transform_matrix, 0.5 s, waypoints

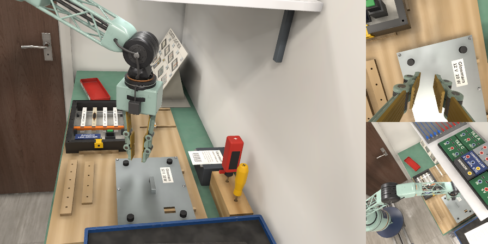R 928 -312 105, 1 -1 -100, 93 -37 1, 32. Base. Camera 835 -1203 739, 22 84 -49, 98 -19 10
matrix: 0.367 0.930 0.006 0.928 0.930 -0.367 -0.006 -0.312 -0.003 0.007 -1.000 0.105; gripper: 0.032
base: 0.000 0.000 0.000

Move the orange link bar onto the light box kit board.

matrix: 0.829 0.560 0.002 0.865 0.560 -0.829 0.003 -0.182 0.003 -0.001 -1.000 0.107
